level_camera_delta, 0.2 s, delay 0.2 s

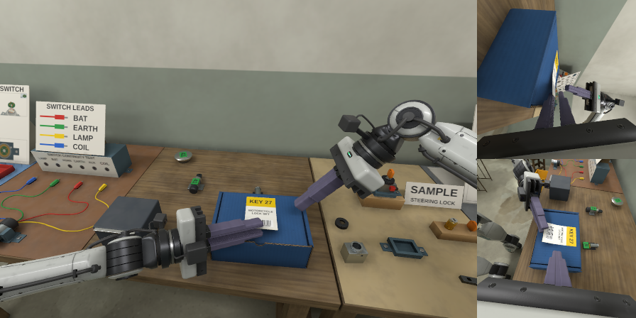R 145 365 364, -58 81 6, 13 1 99, 0. L 39 398 322, 92 14 36, 2 -95 32, 12. Base. Camera 1323, 0 56 83, 100 0 0

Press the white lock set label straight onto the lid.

R478505513500500500500 L486492486500501500500
